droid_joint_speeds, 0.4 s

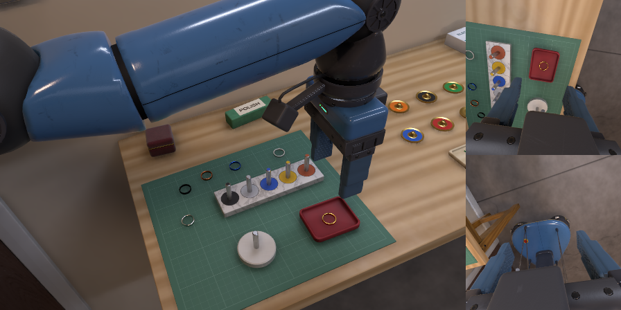R joints -16 14 99 0 -113 16, 494 -95 184, 0 0 -100, 0 -100 0, 94. L joints 6 27 68 0 -95 -2, 595 274 118, 1 0 -100, 8 -100 0, 63. Torso joints 845. Base. Camera 409 -35 489, 12 71 -69, 96 -26 -9

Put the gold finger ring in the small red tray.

[0.00, 0.00, 0.01, 0.00, 0.00, 0.00, 0.00, 0.00, 0.00, 0.05, 0.00, -0.06, 0.00, 0.00, 0.000, 0.000, 0.000, 0.000]
